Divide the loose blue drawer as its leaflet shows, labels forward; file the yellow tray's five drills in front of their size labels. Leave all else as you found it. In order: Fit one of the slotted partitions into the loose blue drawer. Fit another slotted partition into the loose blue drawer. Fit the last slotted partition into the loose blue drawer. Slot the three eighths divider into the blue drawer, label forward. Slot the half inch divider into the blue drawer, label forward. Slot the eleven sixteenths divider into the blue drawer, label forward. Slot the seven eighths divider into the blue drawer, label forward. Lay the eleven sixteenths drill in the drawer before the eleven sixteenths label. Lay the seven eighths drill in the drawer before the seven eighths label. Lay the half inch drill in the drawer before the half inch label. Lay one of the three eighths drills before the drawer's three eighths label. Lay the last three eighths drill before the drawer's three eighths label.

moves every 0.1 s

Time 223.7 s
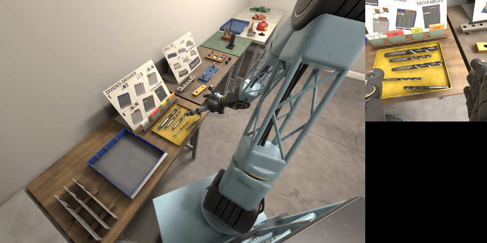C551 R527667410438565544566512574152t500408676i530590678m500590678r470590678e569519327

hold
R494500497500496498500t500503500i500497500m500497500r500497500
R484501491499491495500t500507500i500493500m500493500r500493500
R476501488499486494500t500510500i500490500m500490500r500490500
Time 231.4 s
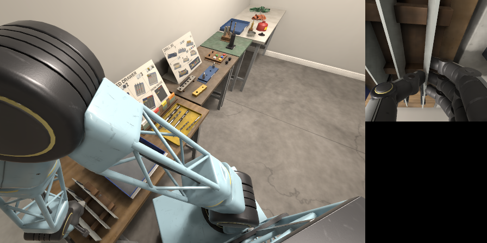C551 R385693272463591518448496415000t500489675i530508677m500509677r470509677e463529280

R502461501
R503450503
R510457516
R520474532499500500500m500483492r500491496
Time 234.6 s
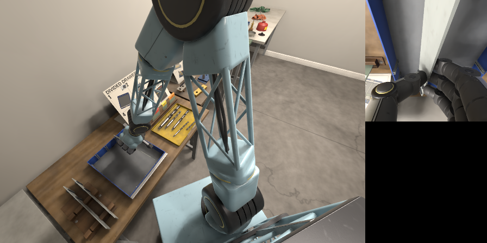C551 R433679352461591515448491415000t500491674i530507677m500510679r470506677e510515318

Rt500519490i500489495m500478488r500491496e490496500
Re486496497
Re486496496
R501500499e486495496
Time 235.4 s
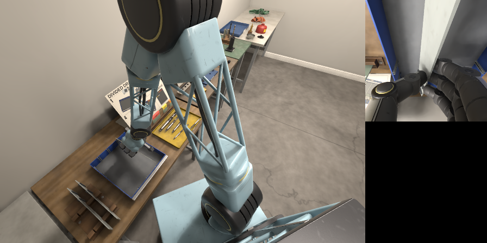C551 R433688352461591515448491415000t500491674i530507677m500510679r470506677e498519317

Re481494499
Re482494499
Re482495500
Rt500519491i500489496m500477487e482495501
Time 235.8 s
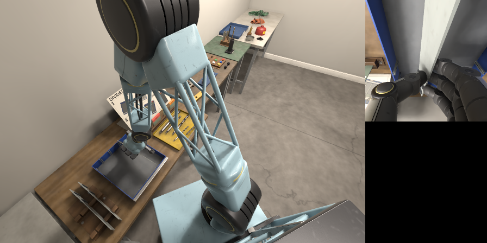C551 R433693352461591515448491415000t500491674i530507677m500510679r470506677e490522317

Re483495501
R501500499e483496501
Re484496501
Re485496502
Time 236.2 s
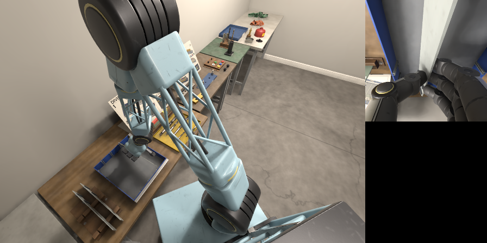C551 R433700352461591515448491415000t500490674i530507677m500510679r470506677e482526318

Re486496502
Re486497502
Re488497502
Re489497502
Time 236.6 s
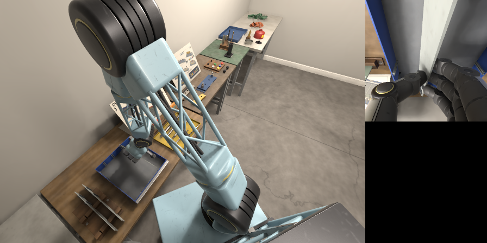C551 R433705352461591515448491415000t500490674i530507677m500510679r470506677e476530319

Re491497501
Re492498501
Re493498501
Re494498501
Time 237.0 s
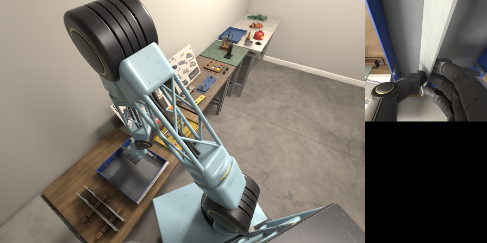C551 R433708352461591515448492415000t500490674i530507677m500510679r470506677e472533320

R500498500499500500500m500476486r500492496e495499500
Re497499500
R501499500
hold
hold
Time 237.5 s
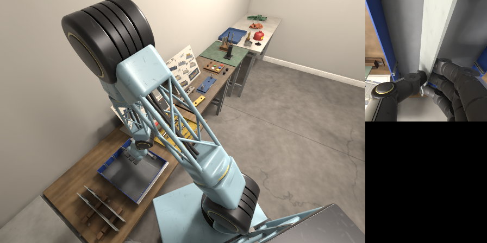C551 R433709352461591514448491415000t500490674i530507677m500510679r470506677e471534320

hold
R502499499501500506500
R503498498501500512500
R503498497500500516500
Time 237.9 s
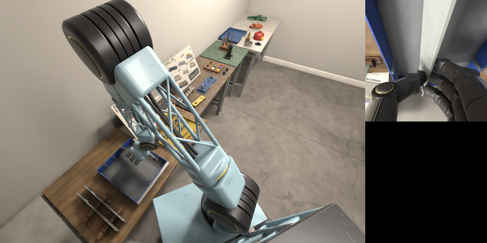C551 R433709352451586515449486415000t500490674i530507677m500510679r470506677e469535322

R503499498500500517500
R501501500502500516500
R498501501503500513500
R498500500502500507500
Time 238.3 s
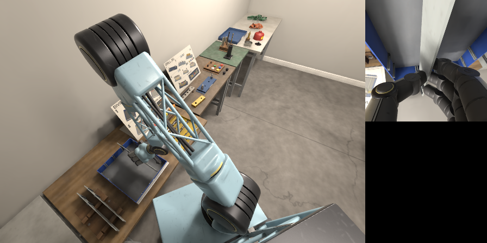C551 R433709352434573517453478414000t500490674i530506677m500510678r470506677e466543331

hold
Rt500518491m500475485r500492497
hold
R501499501499500500500
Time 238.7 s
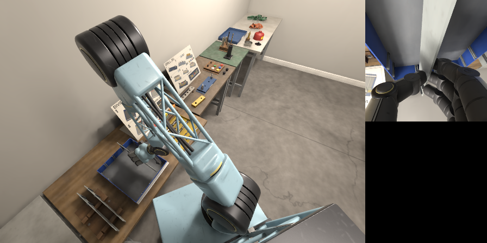C551 R433709352434573517453478414000t500490674i530506677m500510678r470505677e465544331

R501497503495500501500
R501496505492499501500
R503496505491499499500
R504496503492499498500
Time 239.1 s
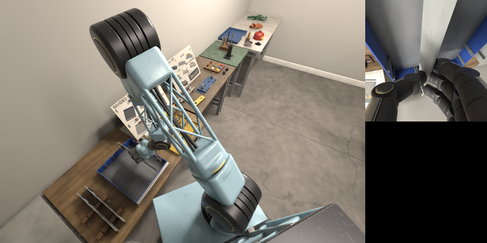C551 R433708353434575508454468417000t500490674i530506677m500510678r470505677e471542336

hold
hold
hold
hold
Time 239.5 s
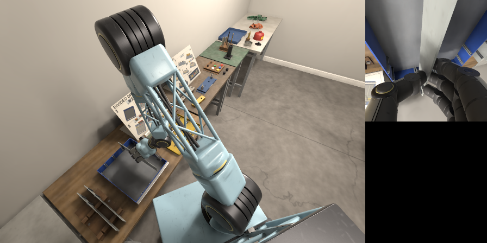C551 R434707353434575506454467418000t500490674i530506677m500510678r470505677e474541337

R501500500499500499500
R501501500498500498500
R500505500498499498500
R500509501498500498500
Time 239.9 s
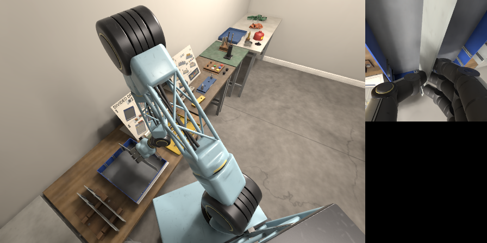C551 R434709353436577504453466418000t500490674i530506677m500510678r470505677e474541338

R500509501499500498500t500518492m500474484r500493497
R500505500
R499502500
R498502501501500501500
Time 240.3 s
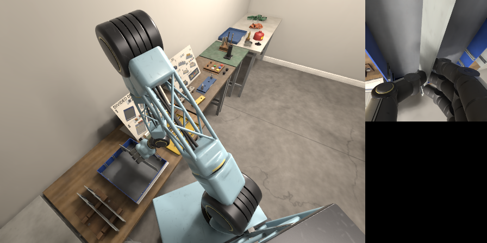C551 R433712353437578504453466418000t500490674i530506677m500510678r470505677e472544339

R499504500501500503500
R502506499502500504500
R503505499
R502504499
